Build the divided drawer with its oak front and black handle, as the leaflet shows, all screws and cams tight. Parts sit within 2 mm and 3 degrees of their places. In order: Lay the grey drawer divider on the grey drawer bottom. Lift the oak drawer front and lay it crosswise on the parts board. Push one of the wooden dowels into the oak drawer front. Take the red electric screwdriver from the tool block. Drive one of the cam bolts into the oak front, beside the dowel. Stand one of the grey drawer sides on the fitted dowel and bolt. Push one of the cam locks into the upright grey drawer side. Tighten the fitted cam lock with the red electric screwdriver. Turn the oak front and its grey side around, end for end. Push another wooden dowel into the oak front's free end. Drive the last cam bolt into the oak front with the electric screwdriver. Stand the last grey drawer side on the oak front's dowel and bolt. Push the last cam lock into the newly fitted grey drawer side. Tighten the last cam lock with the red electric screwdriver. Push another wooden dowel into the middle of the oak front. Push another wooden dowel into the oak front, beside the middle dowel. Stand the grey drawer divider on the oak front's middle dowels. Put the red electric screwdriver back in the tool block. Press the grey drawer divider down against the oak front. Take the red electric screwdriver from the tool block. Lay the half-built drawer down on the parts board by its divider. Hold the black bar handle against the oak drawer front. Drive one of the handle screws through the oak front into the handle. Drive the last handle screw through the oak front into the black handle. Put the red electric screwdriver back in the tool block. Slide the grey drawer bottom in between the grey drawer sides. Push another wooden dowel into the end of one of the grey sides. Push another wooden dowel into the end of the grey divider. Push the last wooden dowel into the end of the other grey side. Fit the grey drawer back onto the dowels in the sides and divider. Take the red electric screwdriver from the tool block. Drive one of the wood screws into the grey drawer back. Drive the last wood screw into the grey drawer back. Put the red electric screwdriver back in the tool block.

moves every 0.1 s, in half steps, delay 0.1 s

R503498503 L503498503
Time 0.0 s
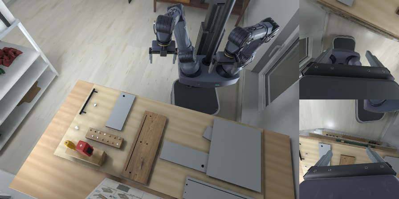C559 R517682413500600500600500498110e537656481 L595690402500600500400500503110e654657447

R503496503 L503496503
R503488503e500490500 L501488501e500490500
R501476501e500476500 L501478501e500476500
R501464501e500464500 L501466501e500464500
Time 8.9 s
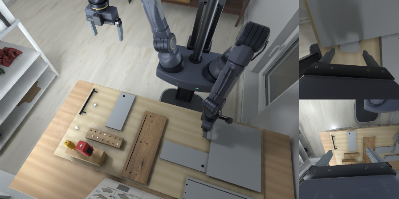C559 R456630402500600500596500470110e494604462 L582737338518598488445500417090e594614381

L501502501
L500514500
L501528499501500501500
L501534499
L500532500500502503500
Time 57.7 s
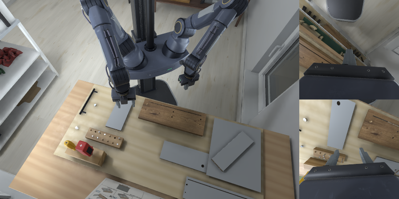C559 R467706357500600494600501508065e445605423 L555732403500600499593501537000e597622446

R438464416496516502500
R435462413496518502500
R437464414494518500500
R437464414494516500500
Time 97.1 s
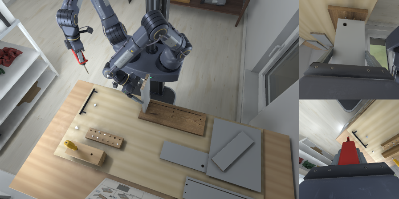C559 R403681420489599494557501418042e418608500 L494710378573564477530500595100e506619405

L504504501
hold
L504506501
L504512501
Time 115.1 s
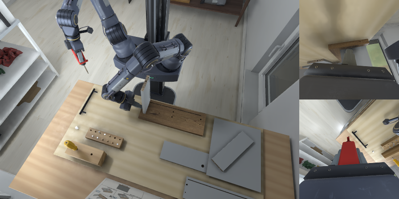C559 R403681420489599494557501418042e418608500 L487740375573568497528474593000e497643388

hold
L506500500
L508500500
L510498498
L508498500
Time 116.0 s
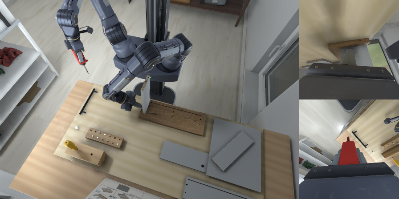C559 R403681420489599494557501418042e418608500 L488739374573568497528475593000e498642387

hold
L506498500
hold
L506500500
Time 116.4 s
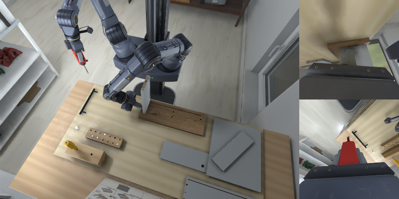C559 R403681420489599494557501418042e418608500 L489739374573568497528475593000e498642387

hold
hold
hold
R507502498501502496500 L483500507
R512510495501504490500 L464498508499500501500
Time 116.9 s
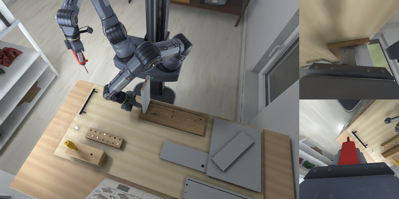C559 R403681420489599494557501418042e418608500 L489740374573568497528475592000e498642387

R522524490503510481500 L457492488498496511500
R530534487504512474500 L468482458497490521500
R539542481505514470500 L489478426497484530500e553488470
R540542479505516467500 L509478412498484533500
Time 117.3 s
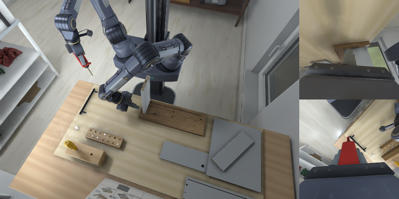C559 R407686417501600496552496415042e419606494 L481738371568574498527477594000e498642387

R540544479505516467500 L528482405498484533500
R537542479505516467500 L546484410498484533500
R536540481505516467500 L566490422498484533500
R537540479505516467500 L581494439498484533500
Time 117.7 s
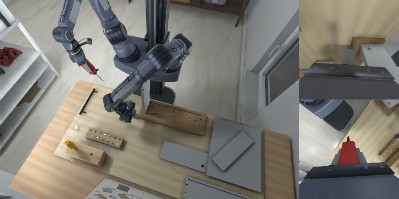C559 R415696412524597498540488409042e420603481 L485734352549587505520483597000e513639380

R539540481505516467500 L590496471496484531500
R537540479505516467500 L596496500495486530500
R536540478505516467500 L590496537495488530500
R536540478504516466500 L582498565493488529500
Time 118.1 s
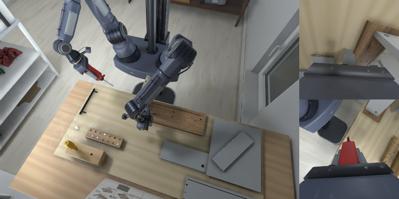C559 R422705408546589497526484405042e420604466 L502734344527596507512489599000e536631379

R536540478504516466500 L570500584490488526500
R534540480505516467500 L558502589490490523500
R533540478506516466500 L541508580491492519500
R533538478506516466500e474546424 L528518562494492516500
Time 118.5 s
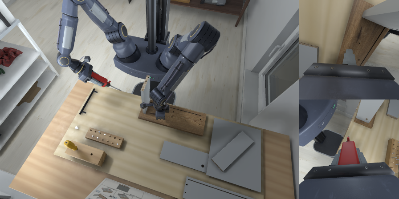C559 R429714402566575493510482402042e416609449 L518734359508600503506497600000e556619392

R534538477505516464500 L514530539496496510500
R534538477505516467500 L505538515
R534538477505516467500 L502528504500500500500
R531538477505516467500
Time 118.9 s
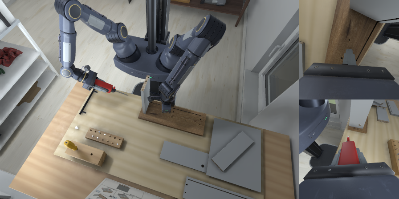C559 R436722397581557487495485401042e409620435 L522740367500600500503500600000e559618394

R533536478504516466500
R531536477504516466500
R531536477505514467500
R530534478507514468500
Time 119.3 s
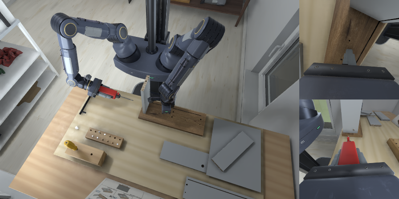C559 R442731391591536479480491402042e401635424 L522741367500600500502500600000e559618393

R533526481504512474500
R536518484502508483500
R542508486501504490500
R542502489
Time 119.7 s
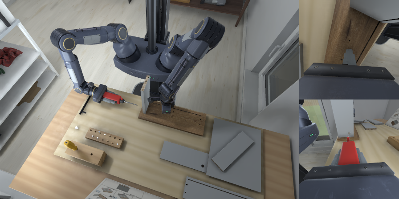C559 R449737387594520472472498404042e396648418 L522741367500600500502500600000e559618393

R528498496
hold
hold
hold
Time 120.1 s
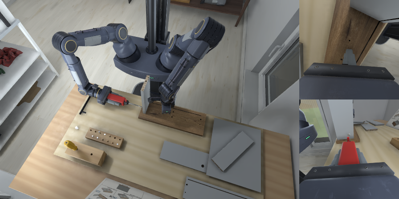C559 R454737385594518471471499404042e397650416 L522741367500600500502500600000e559618393

hold
hold
R499498501
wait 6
L500508503
L500516503
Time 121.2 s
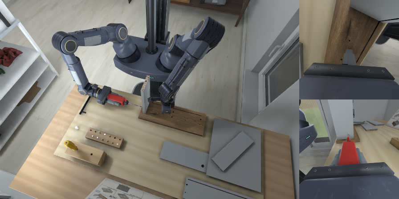C559 R454738385594518471471499404042e397650416 L522741367500600500502500600000e559618393

L501518501
L501514501
L500510500
L499514501
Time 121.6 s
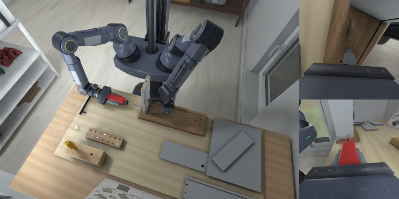C559 R454737385594518471471499404042e397650416 L522744367500600500503500600000e557620391

R500498500 L499518501
L500522503
L500524503
hold
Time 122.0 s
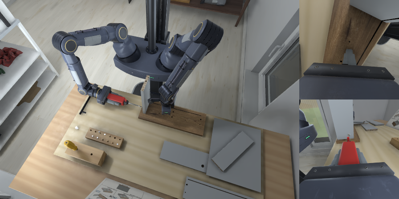C559 R454737385594518471471499404042e397650416 L522744367500600499503501600000e557620391

hold
hold
hold
hold
R507496498
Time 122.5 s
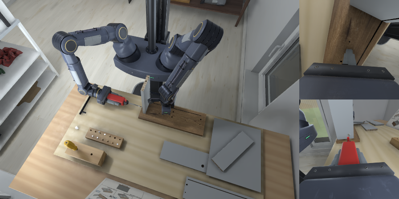C559 R454738385594518471471499404042e397650416 L522744367500600500503500600000e557620391

R511496497
R514496496
R514496496
R510496498
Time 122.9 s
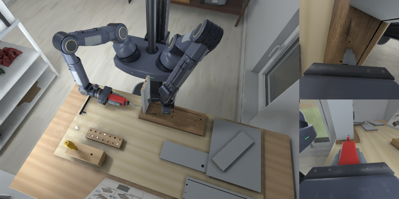C559 R456737384594518471471499404042e398650416 L522744367500600500503500600000e557620391

hold
hold
R504498498
R507498498
R510498498
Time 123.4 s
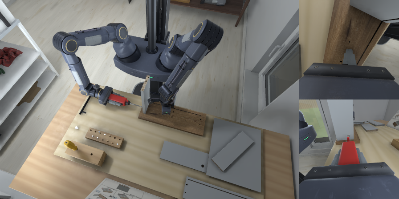C559 R457737384594518471471499404042e398650416 L522744367500600500503500600000e557620391

hold
R507498498
L500524503
R504498498
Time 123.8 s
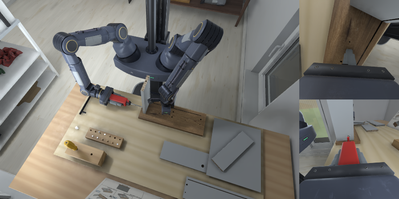C559 R458737383594518471471499404042e399650415 L522744367500600499503501600000e557620391

R506498500
hold
R507498498
R510498498
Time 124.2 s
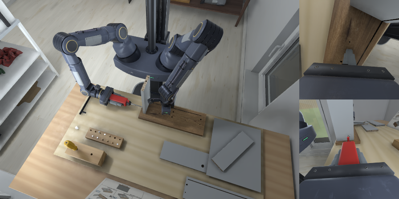C559 R458737383594518471471499404042e399650415 L522744367500600499503501600000e557620391

hold
R511498497
hold
R513498498
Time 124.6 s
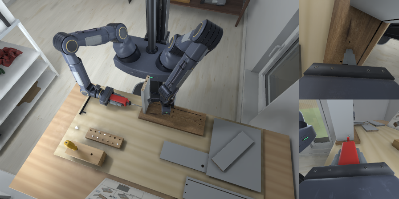C559 R458737383594518472471499404042e399650415 L522744367500600499503501600000e557620391

hold
hold
hold
hold
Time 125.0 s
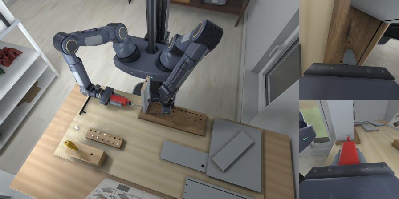C559 R458737383594518471471499404042e399650415 L522744367500600499503501600000e557620391

hold
hold
hold
hold
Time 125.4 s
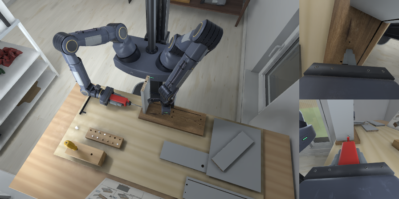C559 R458737383594519471471498404042e399650415 L522744367500600499503501600000e557620391

hold
hold
hold
R513496498
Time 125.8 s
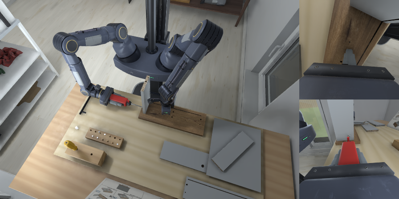C559 R458737383594519471471498404042e399650415 L522744367500600499503501600000e557620391

hold
R514496496e512498492
R515498498e509502492
R517498496
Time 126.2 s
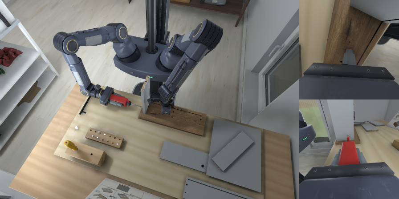C559 R458737383594519472471498404042e400650415 L522744367500600499503501600000e557620391

hold
hold
hold
hold
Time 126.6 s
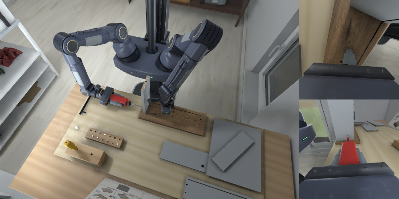C559 R458737383594519472471498404042e400650415 L522744367500600499503501600000e557620391

hold
hold
hold
hold
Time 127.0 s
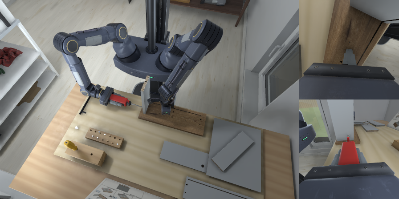C559 R458737383594519472471498404042e400650415 L521744367500600499503501600000e557620391

R520498496
hold
hold
R517496496
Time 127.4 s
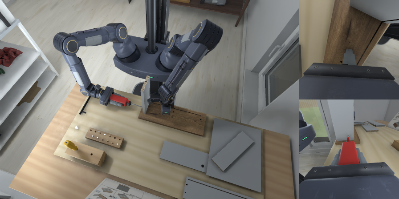C559 R458737383594519472471498404042e400650414 L521744367500600499503501600000e557620391

R511496499
R501496501
R493498505
R486498506
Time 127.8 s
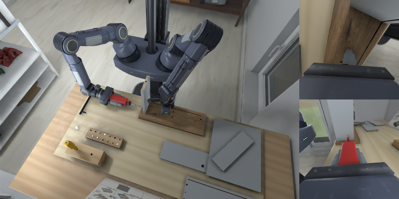C559 R458737383594519472471499404042e400649415 L521744367500600499503501600000e557620391

R482498508499500499500
R481498507
R489498503
hold
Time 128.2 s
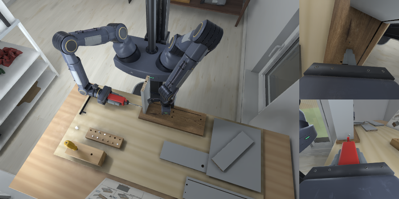C559 R454737385594518471471499404042e398650416 L521744367500600500503500600000e557620391

hold
hold
hold
hold
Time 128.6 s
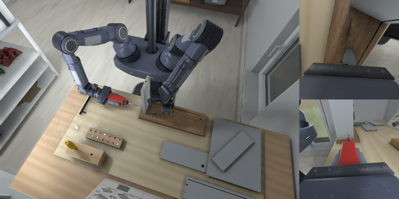C559 R454737385594518471471499404042e398650416 L521744367500600500503500600000e557620391

R503498500
hold
hold
hold
hold
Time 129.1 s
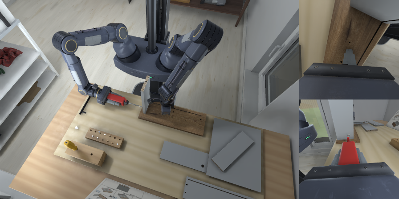C559 R454737384594518471471499404042e398650416 L521744367500600500503500600000e557620391

hold
hold
hold
hold
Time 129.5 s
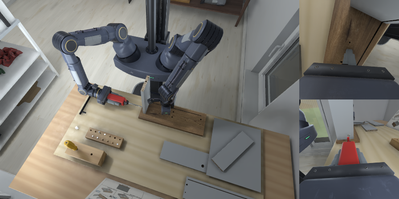C559 R454737385594518471471499404042e398650416 L521744367500600499503501600000e557620391

R485482505 L503502503
R465464512 L503478503
R443446519499500501500 L502456504
R431438524 L500442506500498500535
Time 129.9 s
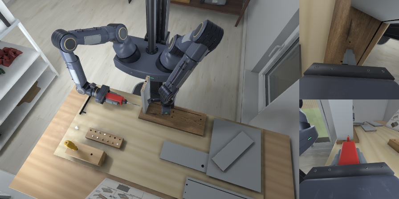C559 R451734385594518471471499404042e397647419 L522743366500600500502500600000e558619392

R424436526 L497432503501488499500
R423438523 L493422502500478497500
R440452519 L488414505500470497500
R462470512e501486514 L486414506501466496500
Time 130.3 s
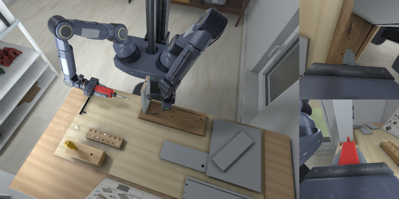C559 R436721390594519471471498404042e395636429 L521728367501600500494500600000e561613402

R481484507 L483410504501462496500
L482412505503462497500
L481410507501460499500
L482414508500462497500
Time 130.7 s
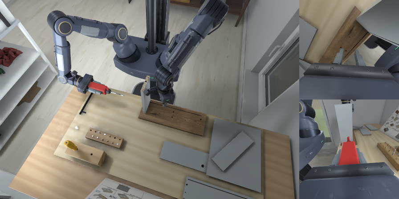C559 R430717392594519471471498404042e395634431 L517710368504600501469500595035e562608412

L481416507500462497500
L481422507499462499500
L481424507499462499500
L478428510500464500500
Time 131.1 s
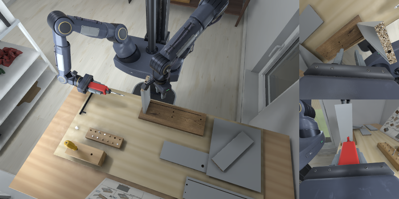C559 R430717392594519471471498404042e395634431 L513692369504600502444501583035e563605419

L475436510499464501500
L471442512499462501500
L465454512499462501500
L458466514499464501500
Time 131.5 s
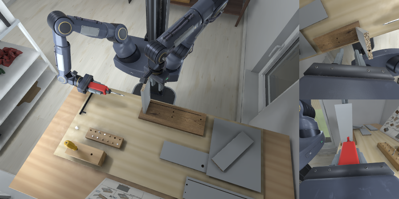C559 R430717392594519471471498404042e395634431 L508678371504600502424502564035e563604422

L451478516497464503500
L450486517497464503500
L457498515497466503500
L467510510497472503500
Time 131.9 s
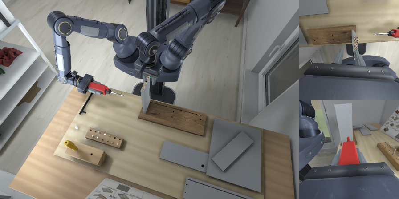C559 R430717392594519471471498404042e395634431 L498673374502600501409501542035e560604420

L483526507497484503500
L496534504
L503526503
hold
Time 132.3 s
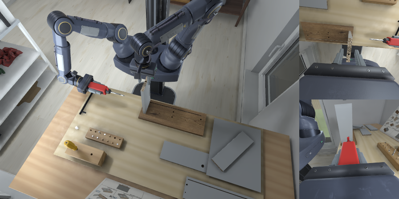C559 R430717392594519471471498404042e395634431 L493678376500600500405500530035e557604419

hold
hold
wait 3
L501512501
L501526499500498500500
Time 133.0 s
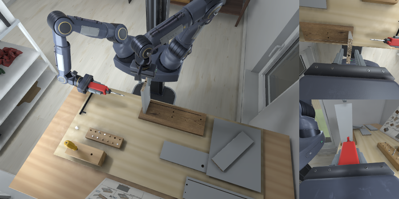C559 R430717392594519471471498404042e395634431 L493679376500600500405500530035e557604419

L503538500
L501542501
L503544503
L503544503
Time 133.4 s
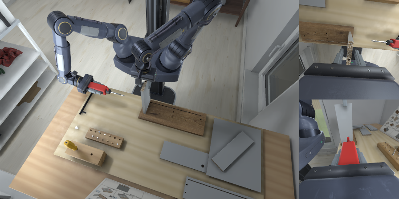C559 R430717392594519471471498404042e395634431 L493686375500600500404500529035e556605417

L503546503
L501542501e496508478
L501526501e498506482
hold
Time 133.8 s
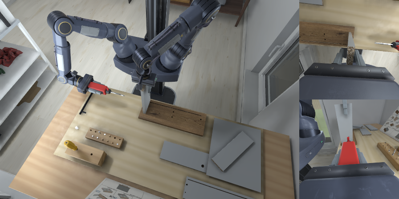C559 R430717392594519471471498404042e395634431 L493695375500600500404500529035e555606414

hold
hold
L503498503500500500465
hold
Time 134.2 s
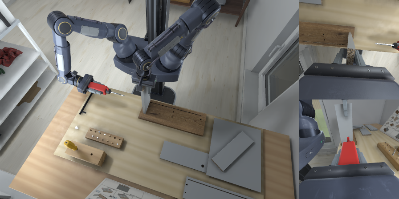C559 R430717392594519471471498404042e395634431 L493697375500600500404500529035e555606413

hold
hold
hold
hold
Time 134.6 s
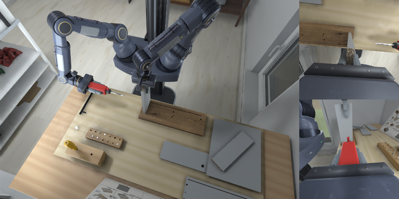C559 R430717392594519471471498404042e395634431 L493697375500600500404500529015e555606413

hold
hold
hold
L503500500500500500500
hold
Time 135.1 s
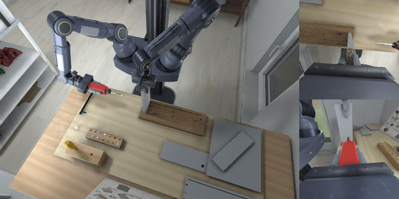C559 R430717392594519471471498404042e395634431 L493697376500600500404500530015e555606413

hold
hold
L503476500
L503454500
